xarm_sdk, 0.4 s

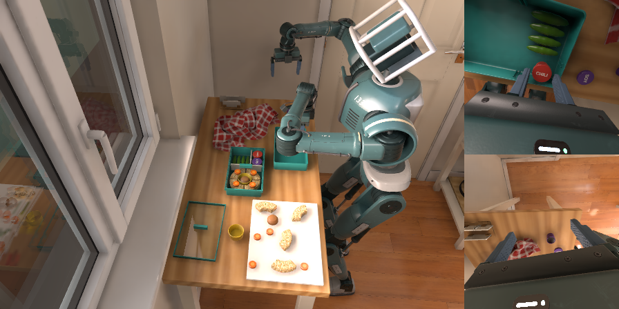R 359 -402 153, 0 -1 -100, -98 -19 1, 110. L 288 -96 55, 0 0 -100, -1 -100 0, 46. Base. Camera 438 1136 1099, 9 -71 -70, -100 -10 -3
right.set_servo_cartesian([358.5, -402.0, 153.1, 179.6, -0.5, -78.9])
right.set_gripper_position(850)
left.set_servo_cartesian([287.8, -95.6, 55.1, -180.0, -0.3, -0.3])
left.set_gripper_position(356)
base.move(0.0, 0.0, 0.0)

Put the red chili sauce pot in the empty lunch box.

right.set_servo_cartesian([358.5, -401.7, 153.3, 179.6, -0.5, -78.9])
left.set_servo_cartesian([288.3, -68.8, 56.2, -179.9, -0.3, -0.3])
left.set_gripper_position(3)
